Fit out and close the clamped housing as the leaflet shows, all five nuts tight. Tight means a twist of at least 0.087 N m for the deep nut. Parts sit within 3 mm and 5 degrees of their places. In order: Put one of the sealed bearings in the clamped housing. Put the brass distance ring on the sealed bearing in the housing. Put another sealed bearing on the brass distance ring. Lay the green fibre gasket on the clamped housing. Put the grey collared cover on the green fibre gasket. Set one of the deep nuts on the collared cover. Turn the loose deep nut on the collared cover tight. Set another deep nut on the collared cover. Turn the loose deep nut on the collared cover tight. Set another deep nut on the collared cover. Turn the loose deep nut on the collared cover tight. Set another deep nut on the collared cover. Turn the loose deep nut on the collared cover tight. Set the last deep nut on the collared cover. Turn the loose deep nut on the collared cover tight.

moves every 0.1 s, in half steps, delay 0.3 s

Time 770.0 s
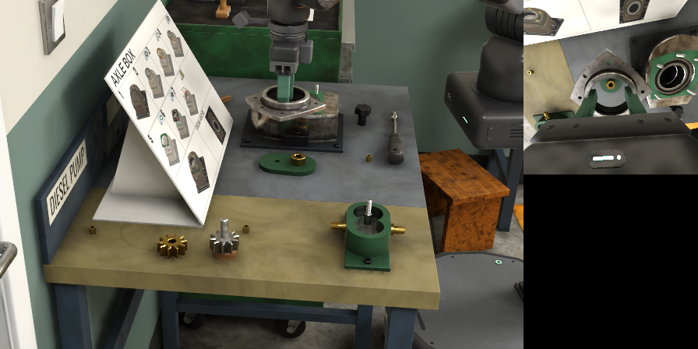C529 R515661603500600500530500595051e590558641

R521502590500544500500
R516510574500524500500
R512514555
R509514531
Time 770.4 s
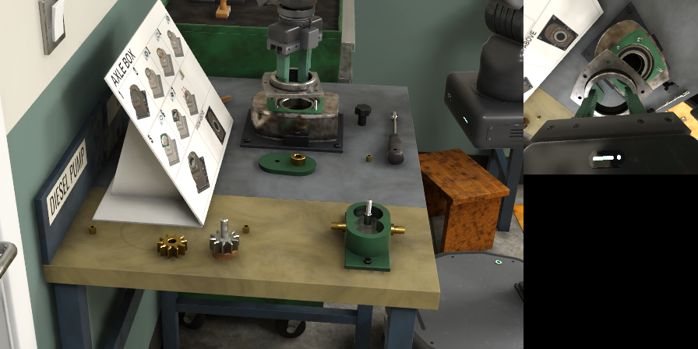C529 R519662625500600500572501569051e593552652

R505512515
R503508505
hold
R502496502
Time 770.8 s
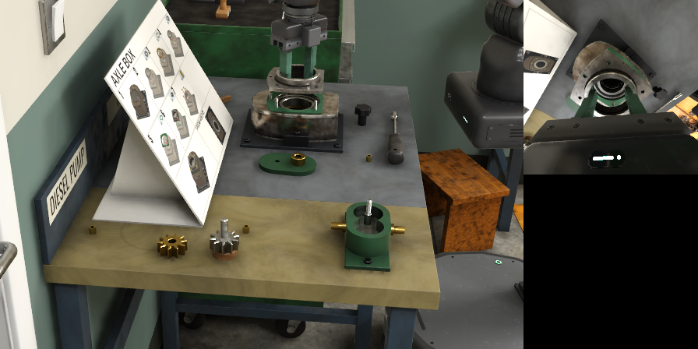C529 R521666636500600500577500564051e593551654

hold
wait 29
R502496502500502500500
R500500502
R500502502
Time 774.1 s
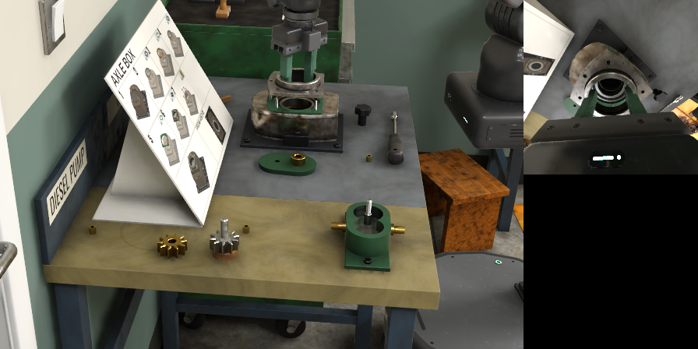C529 R521668636500600500577500564051e592552654

R500502502
R503504504
R503504504
R502504502
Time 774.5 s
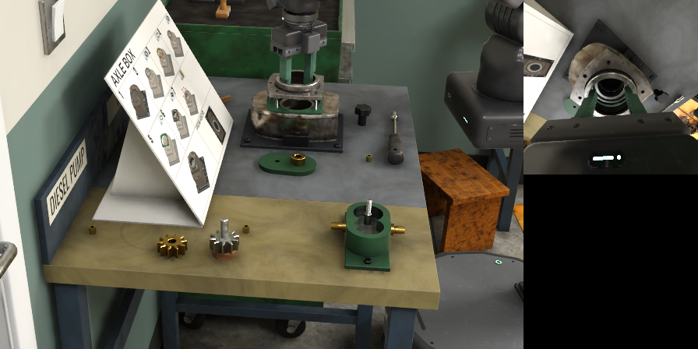C529 R521669636500600500577500564051e591552654

R502506502
R500508502
R500504502
R502502502
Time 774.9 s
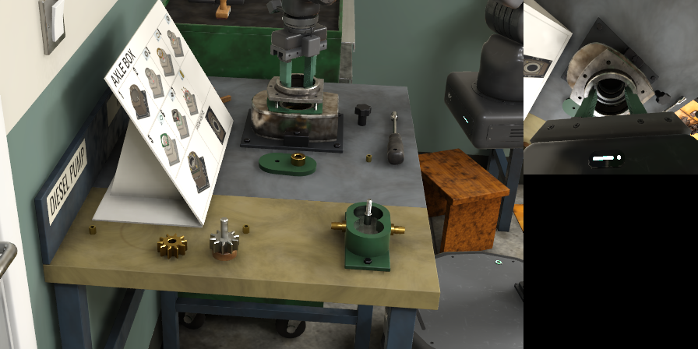C529 R521672636500600500577500564051e590553653

R503504504
R500504502
R500504502
R502504502
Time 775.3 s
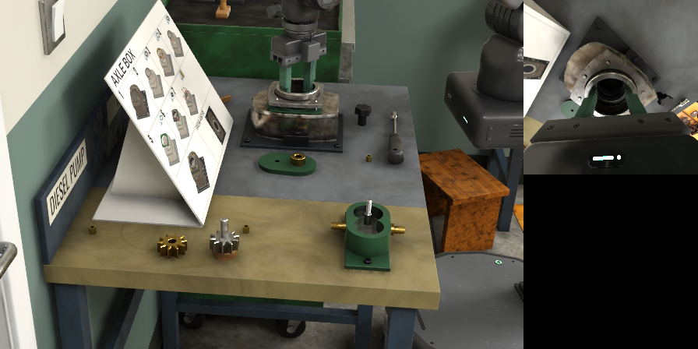C529 R521674636500600500577500564051e589554653

R503504504
R502502502
hold
hold
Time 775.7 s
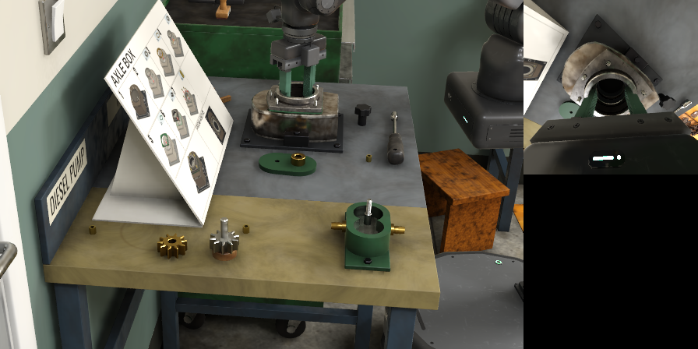C529 R521676636500600499577501564051e588555652

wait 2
R500502502502500500490
R500502502502500500490
R500502502502502500490
R500502502502502500490
R502498502500500500497
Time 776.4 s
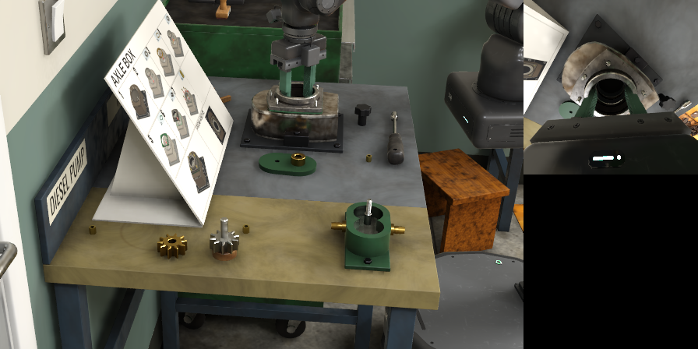C529 R521676636500600500577500564041e588555652

hold
R504492501
R502478502
R509458494500494500483
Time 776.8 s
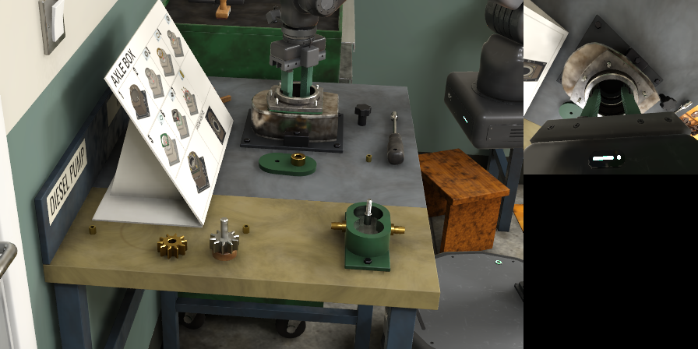C529 R521676636500600500577500564038e588555652

R526440480500482500500
R547442459500464500500
R565464439500446500500
R577484429500434500500
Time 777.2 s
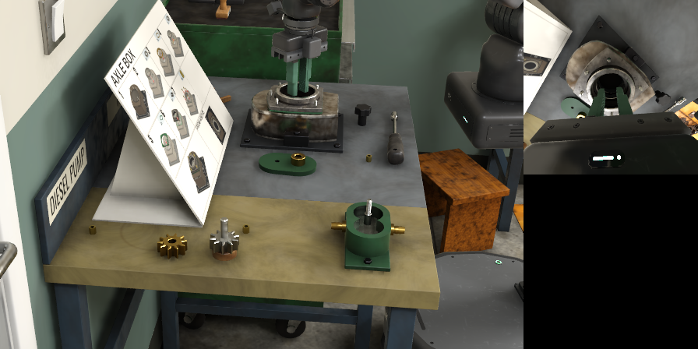C529 R523668634500600500573500568021e594551653

R580494426500430500500
R578504426500430498500
R577520429500430498500
R567540439500436500500
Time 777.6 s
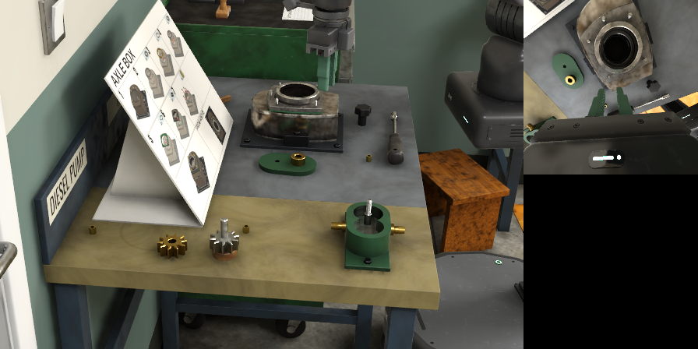C529 R539663619499600500534500594021e605547650

R548562457500450500500
R529570473498470498500
R514560489498488498500
R506540499
